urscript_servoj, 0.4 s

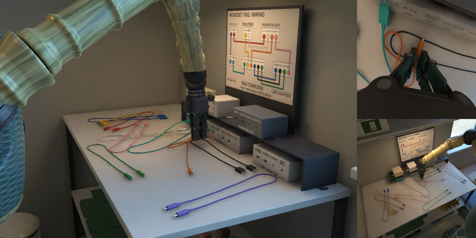R joints 124 2 31 87 -42 -46 59, 822 21 46, 7 -1 -100, -20 -98 0, 11. Torso joints 559. Camera -18 -1038 464, 56 79 -26, 82 -58 -1
servoj([2.1706, 0.0377, 0.5466, 1.5225, -0.7269, -0.7998, 1.0264])
rq_move(231)
set_torso([0.559])

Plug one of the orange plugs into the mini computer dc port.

servoj([2.1535, 0.0363, 0.5430, 1.4765, -0.7229, -0.8178, 1.0012])
rq_move(255)
